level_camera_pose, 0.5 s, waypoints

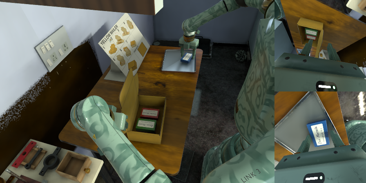R 244 699 1007, 1 100 1, 83 0 -56, 64. L -136 513 371, 10 88 46, -97 0 23, 50. Base. Camera 730, -9 70 71, 99 13 0
R561675502501600501583500444064 L466628343510588546403500523050 B500500500

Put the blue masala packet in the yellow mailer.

R561676502500600501583500444055
